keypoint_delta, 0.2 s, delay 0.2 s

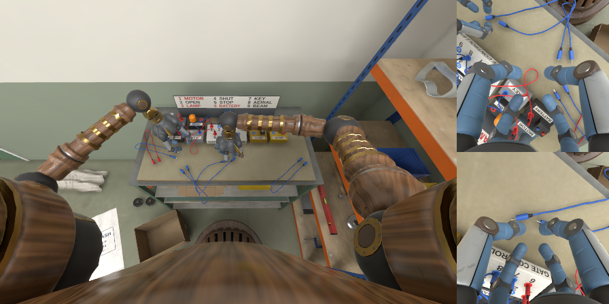R 4 820 458, 0 100 0, -98 0 22, 38, tips 0 -29 179, 28 0 179, 0 29 179, -28 0 179. L -240 700 462, 32 95 -1, -14 4 -99, 58, tips 0 39 179, 39 0 179, 0 -39 179, -39 0 179. Base. Head 0 60. Camera 920, 0 87 50, 100 0 0

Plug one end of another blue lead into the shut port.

R545547517496501511503501488t500500500i500500500m500499500r500500500 L547483540596445497576450507i500500500m500500500r500500500 B500500500 E501500
